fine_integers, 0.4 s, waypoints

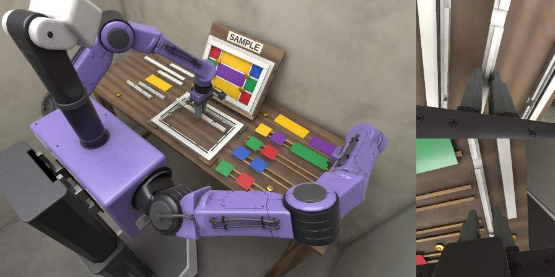R 531 -506 92, 0 0 -100, -1 -100 0, 23. L 491 62 53, -11 3 -99, -99 -3 11, 15. Base. Camera -51 -449 819, 47 40 -79, 65 -76 0
53058,-50593,9176,31395,-115,25,2303,49145,6199,5272,22038,-21527,-1564,1504,0,0,0

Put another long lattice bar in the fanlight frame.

53023,-50552,9238,31394,-116,25,2303,49279,5676,4882,22042,-21482,-1498,4,2,0,0
